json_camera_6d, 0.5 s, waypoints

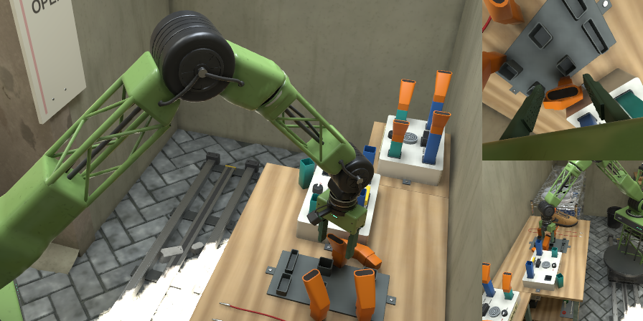R 232 210 1349, -1 81 58, -71 -42 57, 72. Base. Camera 1049, 1 -81 -58
{"arm": {"position": [0.232, 0.210, 1.349], "rotation": [-0.702, 0.411, -0.582, -0.712, -0.416, 0.565], "gripper": 0.072}, "base": [0.000, 0.000, 0.000]}

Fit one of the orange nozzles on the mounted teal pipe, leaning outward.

{"arm": {"position": [0.231, 0.211, 1.349], "rotation": [-0.708, 0.407, -0.577, -0.706, -0.419, 0.571], "gripper": 0.036}, "base": [0.000, 0.000, 0.000]}
